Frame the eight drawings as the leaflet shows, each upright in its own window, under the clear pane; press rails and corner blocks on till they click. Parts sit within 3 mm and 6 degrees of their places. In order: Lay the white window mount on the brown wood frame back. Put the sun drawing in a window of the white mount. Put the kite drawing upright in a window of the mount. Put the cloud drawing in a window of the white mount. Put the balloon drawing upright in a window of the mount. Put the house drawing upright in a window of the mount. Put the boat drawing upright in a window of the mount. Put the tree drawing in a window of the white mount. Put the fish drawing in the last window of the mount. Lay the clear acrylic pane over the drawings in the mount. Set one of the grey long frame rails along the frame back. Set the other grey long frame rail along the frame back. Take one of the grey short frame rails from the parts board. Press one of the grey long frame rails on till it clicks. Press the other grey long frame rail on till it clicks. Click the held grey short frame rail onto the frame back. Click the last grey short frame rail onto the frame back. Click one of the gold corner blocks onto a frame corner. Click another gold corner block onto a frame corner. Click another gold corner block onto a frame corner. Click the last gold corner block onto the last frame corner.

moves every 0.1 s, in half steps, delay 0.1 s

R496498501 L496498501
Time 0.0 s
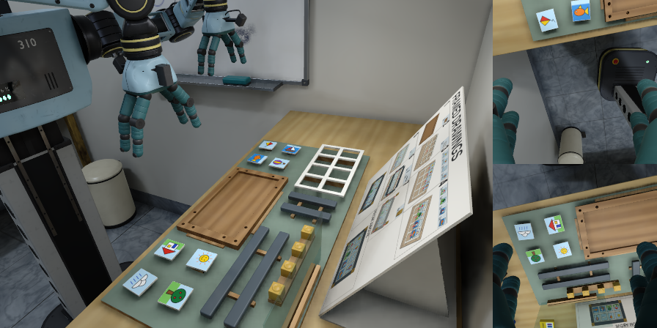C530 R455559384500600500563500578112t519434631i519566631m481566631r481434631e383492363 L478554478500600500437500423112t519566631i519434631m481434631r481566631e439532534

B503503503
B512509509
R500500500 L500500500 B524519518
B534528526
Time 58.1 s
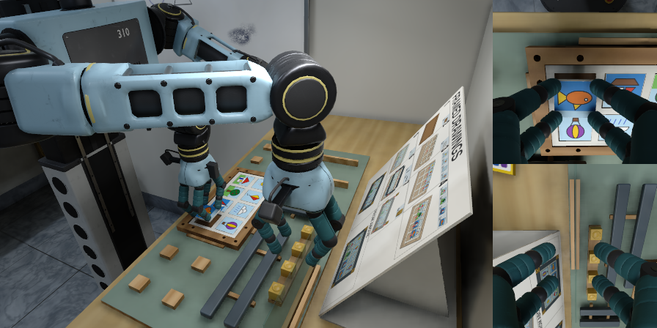C530 R510583335500600501412500547035t519475631i519525631m481525631r481475631e433524335 L466611394501600501548499588025t519521631i519479631m481479631r481521631e496560464

hold
hold
hold
R498498505 L500500504
R499498507
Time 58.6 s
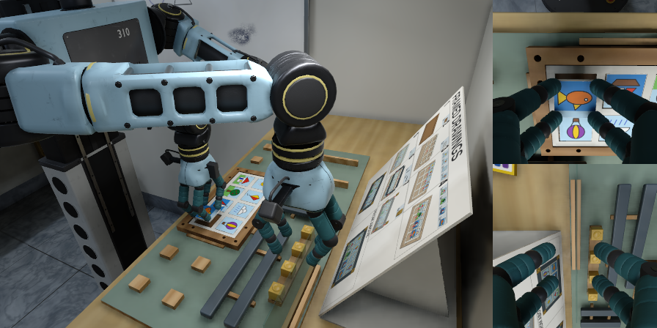C530 R510583335500600500412500547035t519475631i519525631m481525631r481475631e433524335 L466611394500600500548500588025t519521631i519479631m481479631r481521631e496561464

hold
hold
hold
hold
R498506501t500505500i500495500m500495500r500505500 L499512503508500503500
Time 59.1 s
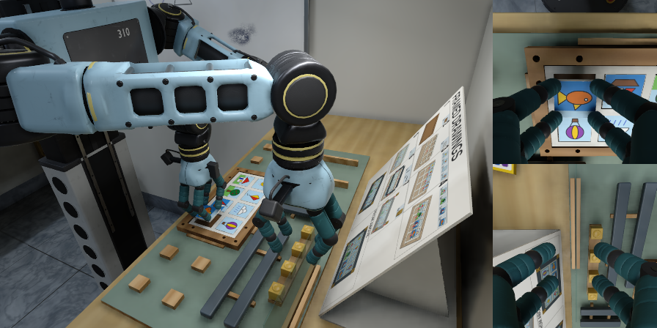C530 R510583336500600500412500547035t519475631i519525631m481525631r481475631e433524335 L466611394500600500548500588025t519521631i519479631m481479631r481521631e496561464

R499512503 L499522503515500504500
R499518503t500505500i500495500m500495500r500505500 L499522498
R497520503t500505500i500495500m500495500r500505500 L500514496
R496522502500502500500t500505500i500495500m500495500r500505500 L499508498495500498500
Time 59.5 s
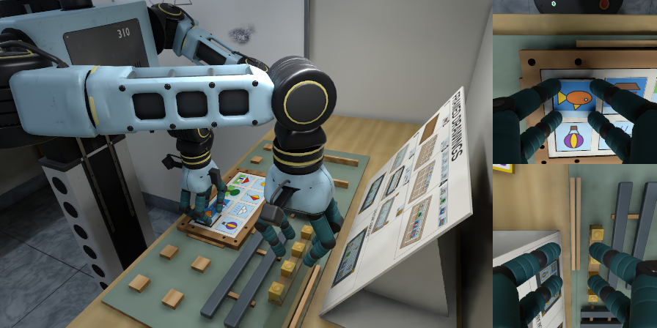C530 R510585336500600500412500547024t519480631i519520631m481520631r481480631e433524335 L466614394499600506548495587025t519521631i519479631m481479631r481521631e495561462

R497522503t500502499i500497499m500496499r500504499 L497506503485500496500
R497520503t500505498i500491497m500491497r500509497 L496504506485500496500
R497520503t500502499i500497499m500497499r500503499 L498502505
R499520503t500504499i500494498m500493498r500507498
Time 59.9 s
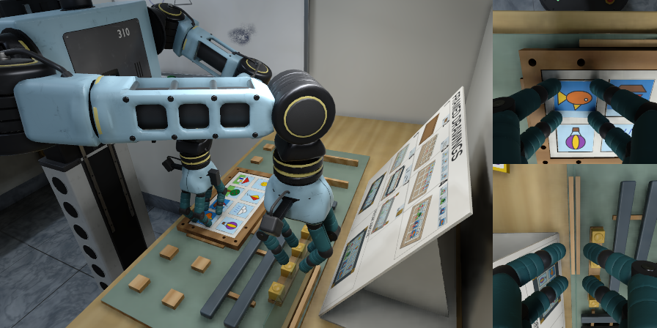C530 R510589336500600500412500548012t519485630i519514629m481514630r481487630e433526335 L466615394500600501548499588025t519521631i519479631m481479631r481521631e495562464

R498520501t500506499i500491497m500491497r500509497
R498514501t500507498i500490496m500490496r500510496
Rt500496502i500506503m500507503r500493503
Ri500510504m500510504r500490504
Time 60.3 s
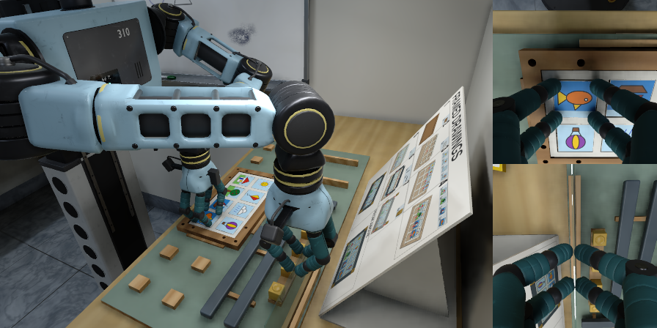C530 R510592336500600500412500548000t519491628i519507627m481507628r481493628e433527335 L466615394500600500548500588025t519521631i519479631m481479631r481521631e496562465

Rt500493503i500511504m500511504r500489504
Rt500497501i500504501m500505501r500495501
Rt500499500m500501500r500499500
Rt500506500i500495500m500494500r500507500 Lt500491497i500514495m500514495r500486495
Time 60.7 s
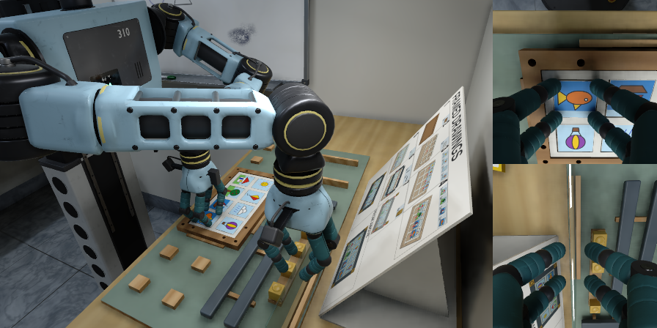C530 R510593336500600500412500548017t519484631i519517631m481517631r481483632e433528335 L466615394500600500548500588025t519521631i519479631m481479631r481521631e496562465

Rt500506500r500506500 L499502503t500496499i500507498m500507498r500493498
Rt500506500i500495500m500494500r500506500 Lt500502500i500499499m500499499r500501499
R499500503t500506500i500495500m500494500r500507500 L499500503t500504501i500496500m500496500r500504500
Rt500506500i500495500m500494500 L499492503i500495500m500495500r500504500
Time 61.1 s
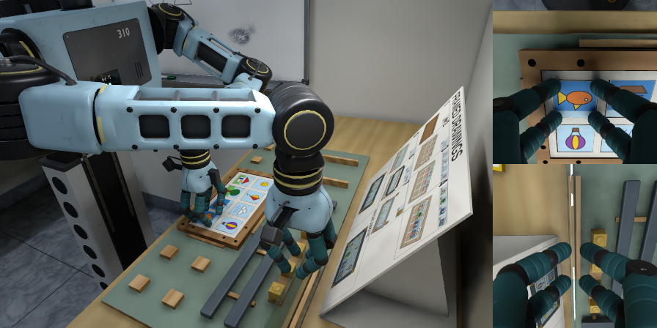C530 R510592336500600500412500548006t519490631i519512631m481511631r481489632e433528335 L466616394500600500548500588026t519522631i519479631m481479631r481522631e496562465

Ri500495500m500494500r500506500 L499480503i500494500
Rt500501499i500495500m500499499r500504499 L514468507t500502500i500497500
Rt500507497i500492497m500490496r500509496 L539462517t500500499i500499500m500499500
Rt500516491i500479487m500476486r500523486 L571462531i500501500
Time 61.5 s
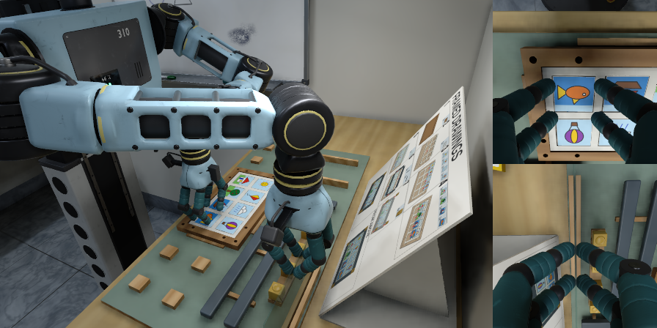C530 R510592336500600500412500548000t519493632i519508632m481509632r481493632e433528335 L467612395500600500548500588035t519525631i519474631m481475631r481525631e496561465

Rt500524485i500468476m500465475r500533475 L602464545
R499482503t500525483i500466473m500464472r500535472 L624466555500498500500
R497452503t500524485i500466475m500464473 L633468560e535460581
R492436517501500502500r500534474 L639470562
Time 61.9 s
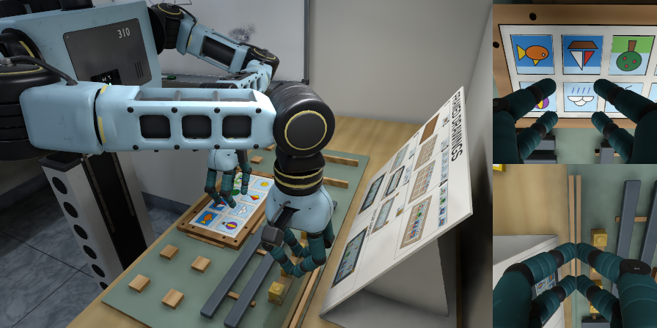C530 R510592336500600500412500548000t519495630i519507630m481507631r481495631e433528335 L483607401500600499548501588033t519525631i519475631m481475631r481525631e501557474

R484438542503500505500 L640474561
R473458576506500513500 L641476563
R464476609510500522500 L641478563
R457490632515500528500 L641482563
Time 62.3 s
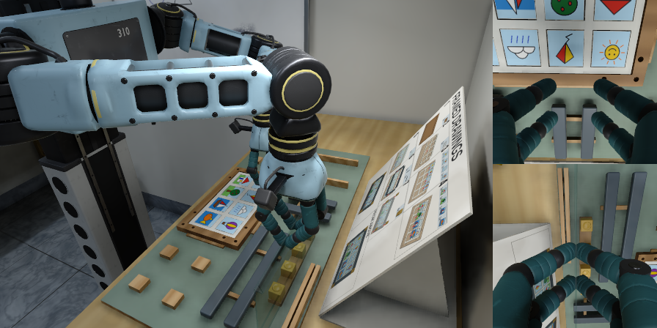C530 R507583343497600502412496548000t519495630i519507630m481507631r481495631e432523335 L506603411500600499548501588033t519525631i519475631m481475631r481525631e505551487

R452500645518500534500 L640484561
R450508651519500535500e536508541 L630490557
R450512649519500535500 L608498549
R450516649520500535500 L576504536
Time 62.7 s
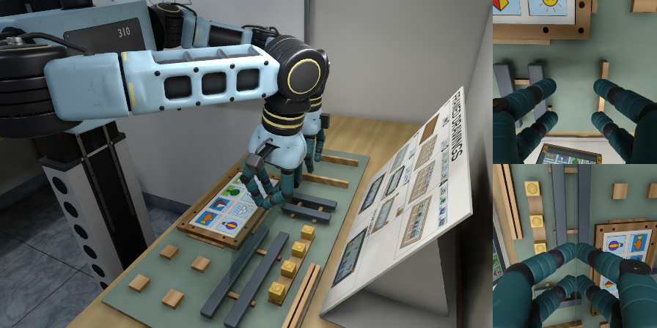C530 R500583366480597510415477547000t519495630i519507630m481507631r481495631e436523338 L529601421499600499548501588033t519525631i519475631m481475631r481525631e507548494

R450518649521500536500 L542504520
R450524649521500536500
R451528648520500535500
R454532634519500531500
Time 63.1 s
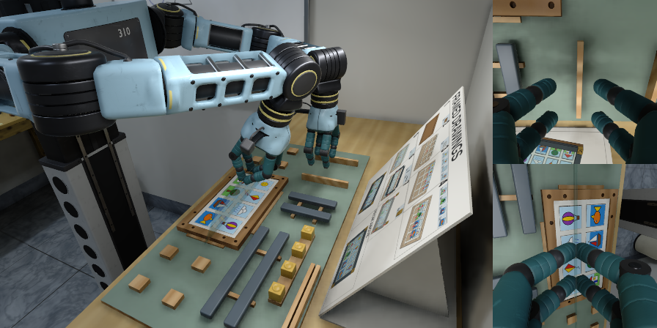C530 R492586389462590520421457543000t519495630i519507630m481507631r481495631e443527346 L536601424500600500548501588033t519525631i519475631m481475631r481525631e507547495

R460534613515500524500
R471530580510500517500
hold
R490508518
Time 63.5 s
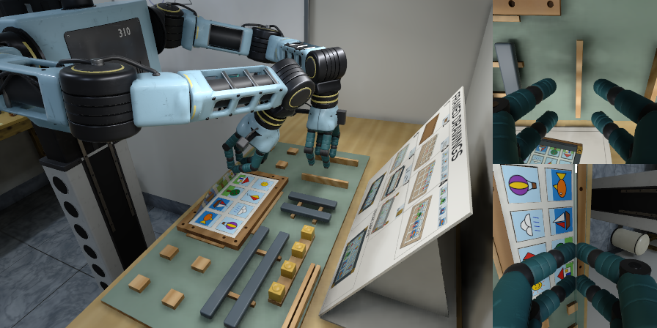C530 R486591407450583526428444539000t519495630i519507630m481507631r481495631e447533355 L536601424500600500547500588033t519525631i519475631m481475631r481525631e507547495

hold
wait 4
L496498500
R497500497 L495498498
hold
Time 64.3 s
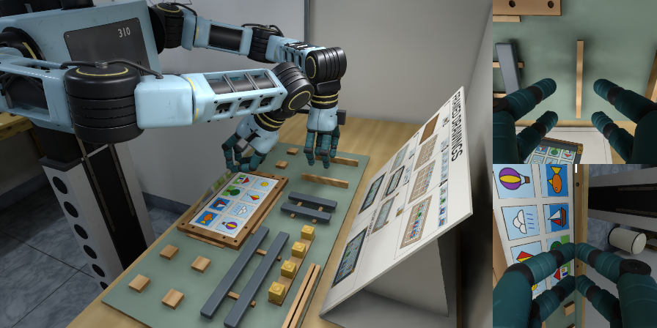C530 R486592408449582527428442539000t519495630i519507630m481507631r481495631e448535356 L536601424500600500547500588033t519525631i519475631m481475631r481525631e507547495

hold
L497498499
Rt500523486i500466474
hold
Lt500495500i500506500m500506500r500494500
R496508500503500501500 Lt500489500i500511500m500512500r500488500
R496516500505500502500 Lt500497500i500503499m500504499r500497499
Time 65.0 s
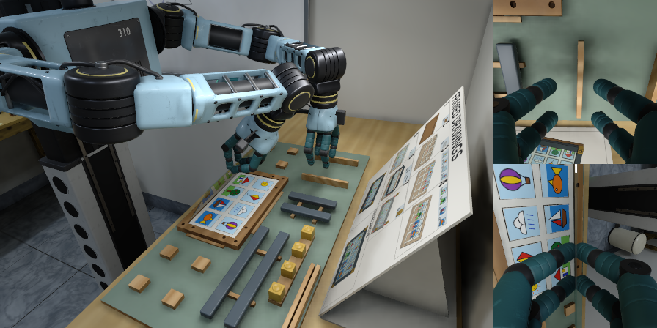C530 R486592408449582527428442539000t519495630i519507630m481507631r481495631e448535356 L536601424500600500547500588031t519524631i519476631m481476631r481524631e507547495

R496520500 L497498499t500490497i500516494m500516494r500484494
R495514498 Lt500499500i500503499m500503499r500497499
R491508495502500499500 Lt500490497i500515495m500516495r500484495
R487504495 Lt500500502i500498503m500498503r500502503
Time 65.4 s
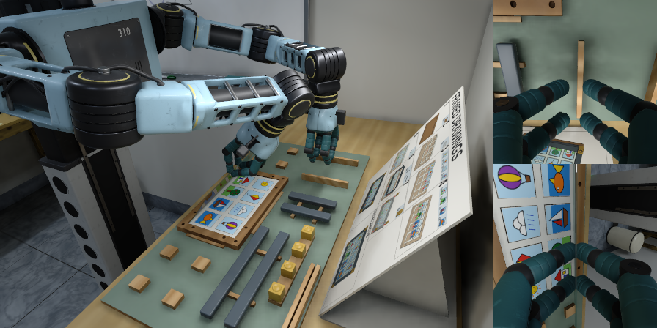C530 R486595408448581529429441538000t519495630i519507630m481507631r481495631e447537356 L536601424500600500547500588009t519514629i519488628m481489628r481512628e507547495

R485502500500500500500 Lt500495498i500507498m500507498r500493498
R487502506496500502500 Lt500504502i500494503m500495503r500505503
R490502507 Lt500502501m500495502r500505502
hold
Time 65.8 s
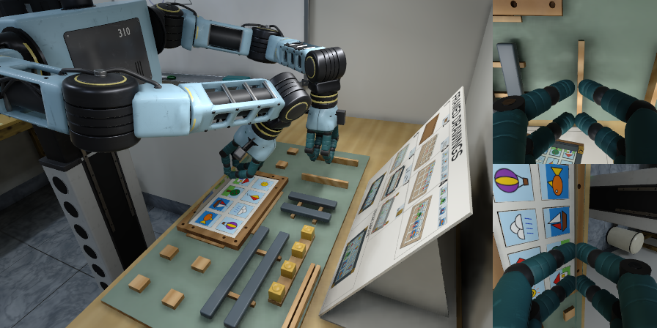C530 R484595408448581529429441538000t519496630i519507630m481506631r481495631e447537355 L536601424500600500547500588003t519511629i519492628m481492629r481508629e507547495

hold
R495502503 Li500499501
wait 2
R494500505497500493500t500512494i500481489m500480489r500519489
R494500507493500485500t500499500i500499500m500501500r500501500
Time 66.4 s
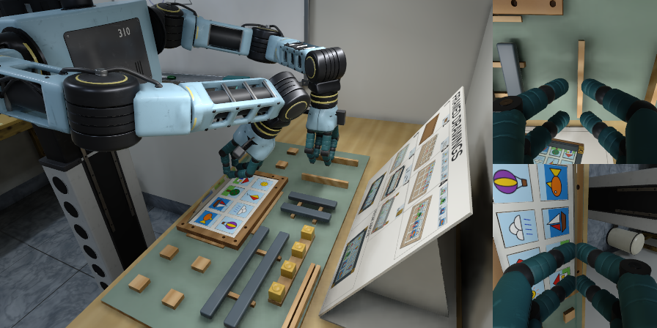C530 R484595408448581528429441539000t519495630i519507630m481506631r481495631e447537355 L536601424500600500547500588011t519514631i519486631m481487631r481513631e507547495

R494502507492500482500t500498500i500502500m500502500r500498500
R497508503489500481500t500496500i500504500m500504500r500496500
R502518499490500483500t500490500i500510500m500510500r500489500
R508526494490500483500t500479500i500520500m500519500r500478499
